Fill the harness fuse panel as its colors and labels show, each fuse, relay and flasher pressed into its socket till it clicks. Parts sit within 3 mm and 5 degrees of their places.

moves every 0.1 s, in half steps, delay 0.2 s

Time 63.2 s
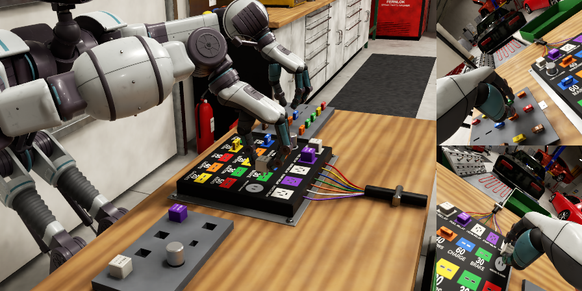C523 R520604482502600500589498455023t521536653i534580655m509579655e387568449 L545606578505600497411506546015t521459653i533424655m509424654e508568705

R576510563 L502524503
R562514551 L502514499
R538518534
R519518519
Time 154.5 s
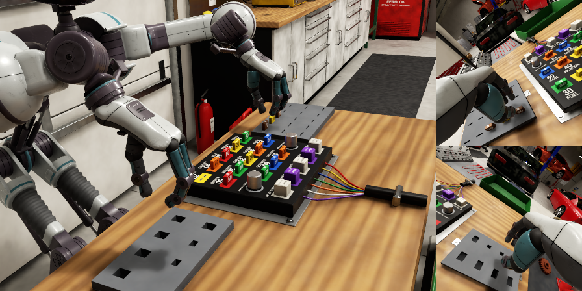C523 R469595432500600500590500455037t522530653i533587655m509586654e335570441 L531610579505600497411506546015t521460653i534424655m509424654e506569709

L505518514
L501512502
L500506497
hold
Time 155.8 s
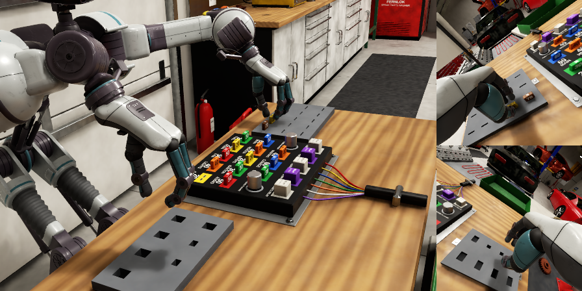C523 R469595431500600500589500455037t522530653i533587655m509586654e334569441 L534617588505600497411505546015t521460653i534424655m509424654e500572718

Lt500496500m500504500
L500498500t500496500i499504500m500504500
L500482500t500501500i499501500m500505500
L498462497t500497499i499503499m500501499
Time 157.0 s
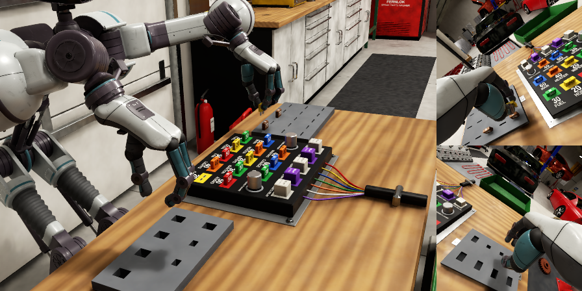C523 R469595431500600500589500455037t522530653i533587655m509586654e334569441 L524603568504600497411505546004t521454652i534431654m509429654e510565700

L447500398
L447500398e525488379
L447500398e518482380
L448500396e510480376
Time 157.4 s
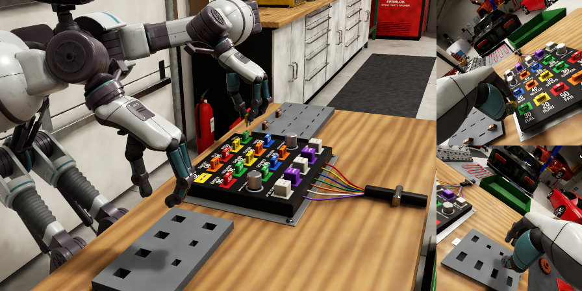C523 R469595431500600500589500455037t522530653i533587655m509586654e335569441 L513603547504600497411505546004t521454652i534431654m509429654e518562676

L447500398e504488375
L447500398e498492377
L448500399e491492377
L448498396e485490379
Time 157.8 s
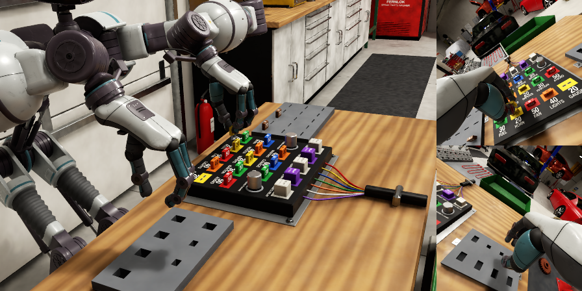C523 R469595431500600500589500455037t522530653i533587655m509586654e335569441 L502604526504600498411505546004t521454652i534431654m509429654e521558651

L447502398e479492381
L448502399e475490389
L453510410499500498500
L461518424
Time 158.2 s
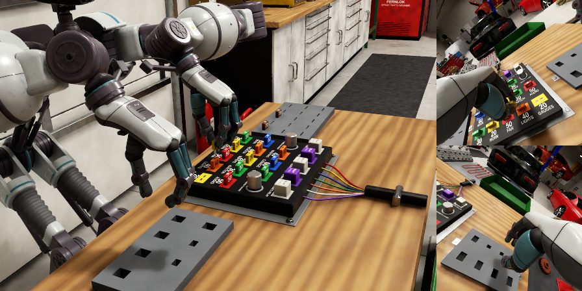C523 R469595431500600500589500455037t522530653i533587655m509586654e335569441 L491604505504600498411505546004t521454652i534431654m509429654e518556626

L476522451
L488524477
L498518494
L500512500
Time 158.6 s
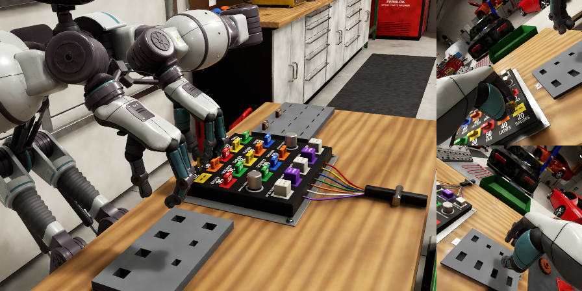C523 R469595431500600500589500455037t522530653i533587655m509586654e335569441 L484607492505600498411505546004t521454652i534431654m509429654e513557608

hold
hold
hold
hold
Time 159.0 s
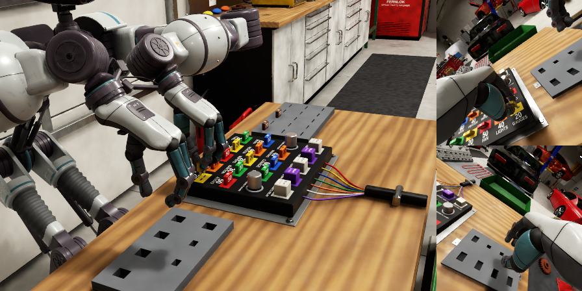C523 R469595431500600500589500455037t522530653i533587655m509586654e335569441 L484609492505600498411505546004t521454652i534431654m509429654e513559608

hold
L502506499500496500500
L502510499500492500500
L502514499500492500500e497500492
L500514500
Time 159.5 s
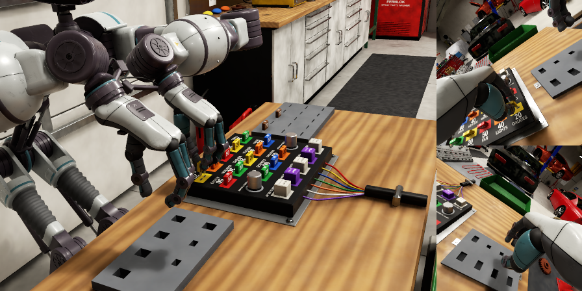C523 R469595431500600500589500455037t522530653i533587655m509586654e335569441 L484610492505600497410505544004t521454652i534431654m509429654e513559607

L500512500
L500514500
hold
hold
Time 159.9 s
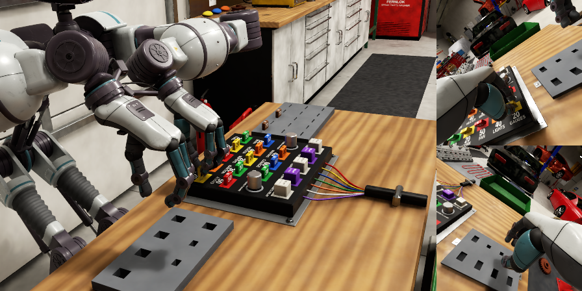C523 R469595431500600500589500455037t522530653i533587655m509586654e334569441 L484612491505600497409505542004t522455652i534431654m509429654e513560606

hold
L500510500t502481494i497510497m499508497
L500518500t504470487i496516493m498514493
L500526500t505464483i495519492m498517491
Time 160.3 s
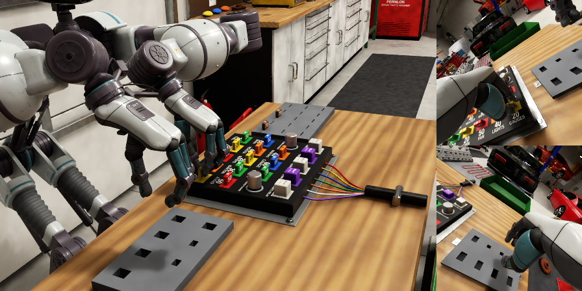C523 R469595431500600500589500455037t522530653i533587655m509586654e334569441 L484613491505600497409505542004t521455652i534431654m509430654e513560606

L501534502t505463483i496520491
L501536502
hold
L502518499
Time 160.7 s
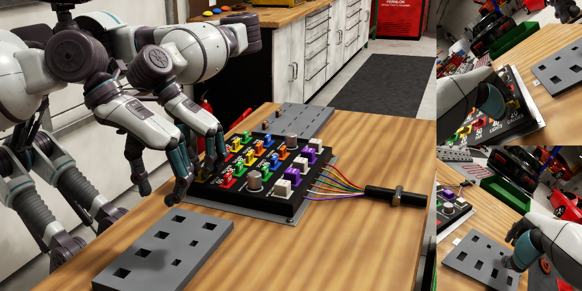C523 R469594432500600500589500455037t522530653i533587655m509586654e334569441 L484615491505600497409506542002t521453652i533431654m509430653e513562606

L502504499e498494497
L502502499e499494498
Le499496498
hold
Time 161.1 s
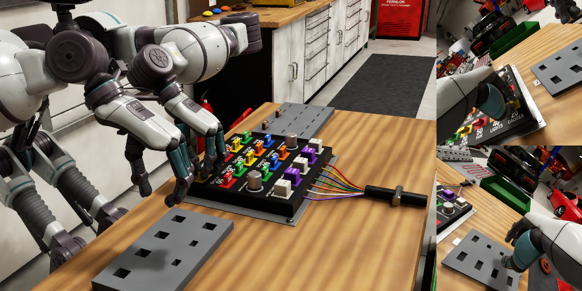C523 R469595431500600500589500455037t522530653i533587655m509586654e334569441 L484615491505600497409506541002t521454652i535432654m509430653e513562606

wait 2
L502502499t502480493i497510496m499509496
L502500499t500501500i500501500m500501500
L502498499i500499500m500499500
L500492500t500499500i501500500m500500499
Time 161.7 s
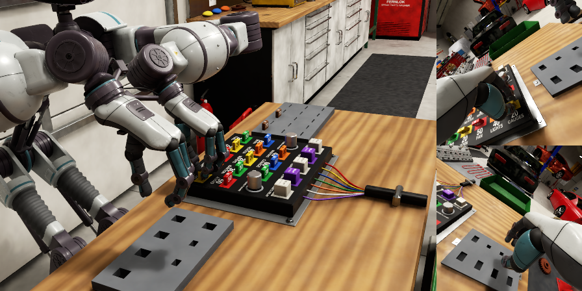C523 R469595431500600500589500455037t522530653i533587655m509586654e334569441 L484615491505600497409505542003t521454653i534431654m509430654e513561606

L500476500t500498499m500500499
L501454502t500499500i500500499m500499500
L507426512t500502499i499496499m500496500e498458514
L516408525t500508500i499490500m500492501e501450529
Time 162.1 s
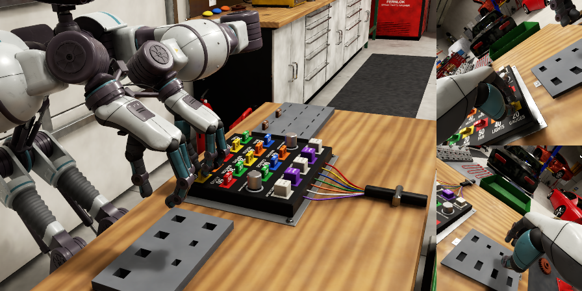C523 R469595431500600500589500455037t522530653i533587655m509586654e334569441 L484612491505600498409505542006t521456653i535430655m509429653e513560606

L531412549501502502500t500511501i499487501m500489501e513456558
L548434574t500512501i499487501m500487501e520474585
L562462591e526488605
L567486600501500502500t500505500m500496500e527506617
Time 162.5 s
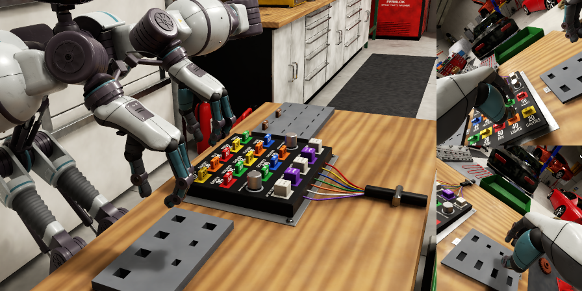C523 R469595431500600500589500455037t522530653i533587655m509586654e334569441 L488595498505600498410505543023t521464653i534420655m509420654e514552612

L568496602e522510621
L565502601502502503500e518520621
L567500600e509514620
L568502602e504518619
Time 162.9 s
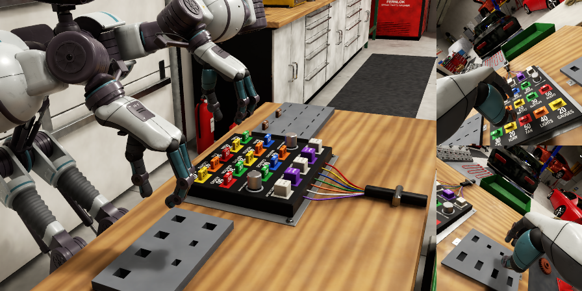C523 R469595431500600500590500455037t522530653i533587655m509586654e334569441 L502592518504600498410504543036t521470653i534414655m509413654e519552635

L568498602501500502500e496514620
L566502603e494524619
L568500602501502502500e484520616
L568500602e480520614
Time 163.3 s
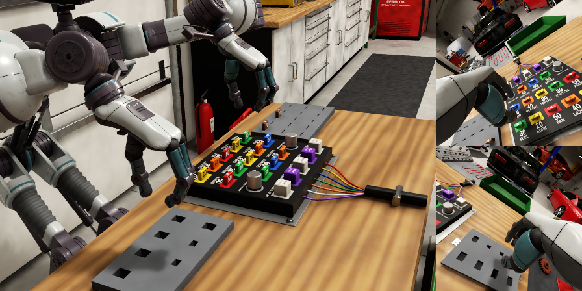C523 R469595431500600500590500455037t522530653i533587655m509586654e334569441 L515592539503600499410503544036t521470653i534414655m509413654e520555660

L567498600e473518612
L565500601500500503500e470520607
L566500603e465520603
L568500602501502502500e463520597
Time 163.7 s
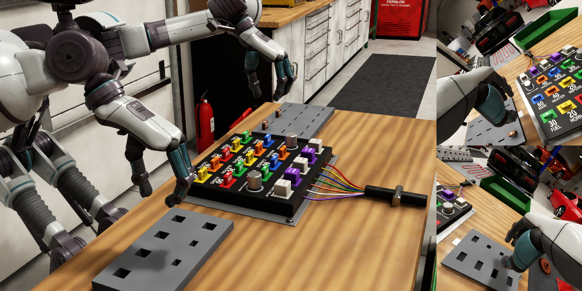C523 R469595431500600500590500455037t522530653i533587655m509586654e334569441 L529592559502600499411502545036t521470653i534414655m509413654e516559684

L568500602501502502500e459518590
L567500600e459516583
L562500594501500502500e459516573
L555504584e465514561
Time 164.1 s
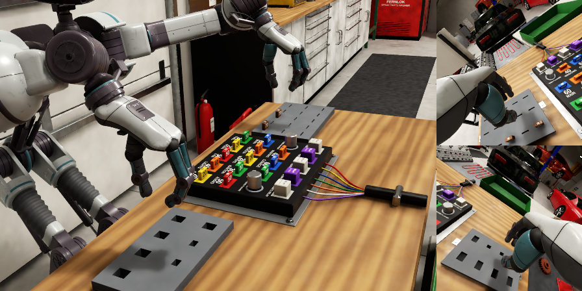C523 R469595431500600500590500455037t522530653i533587655m509586654e334569441 L543592580500600499411501545036t521470653i534414655m509413654e508564704

L540506560
L525508537500500500500
L511508514
L504508505
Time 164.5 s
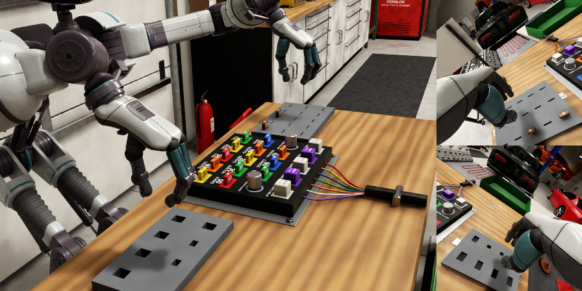C523 R469595432500600500590500455037t522530653i533587655m509586654e334569441 L553592595500600499411500546036t521470653i534414655m509413654e501566716

hold
L499502498
hold
hold
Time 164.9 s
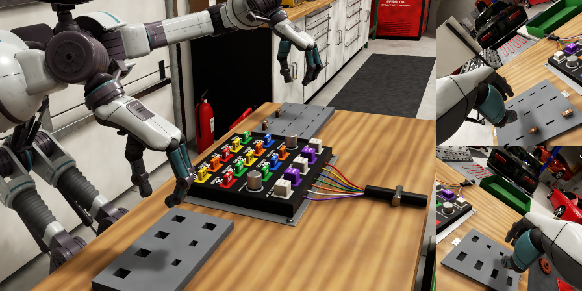C523 R469595431500600500589500455037t522530653i533587655m509586654e334569441 L554594597500600499411500546036t521470653i534414655m509413654e500567718

hold
hold
hold
hold
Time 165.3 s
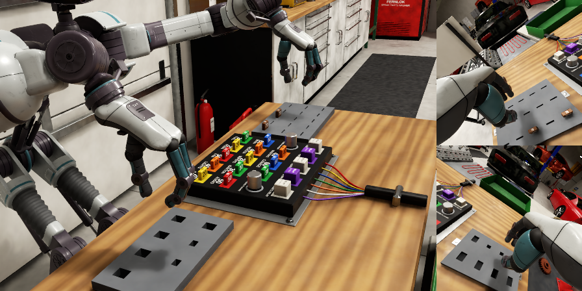C523 R469595431500600500589500455037t522530653i533587655m509586654e334569441 L554594596500600499411500546036t521470653i534414655m509413654e500567718

hold
hold
hold
hold
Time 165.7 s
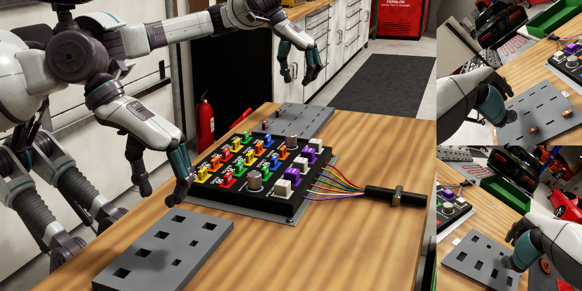C523 R469595431500600500589500455037t522530653i533587655m509586654e334569441 L554594596500600499411500546036t521470653i534414655m509413654e500567718

done
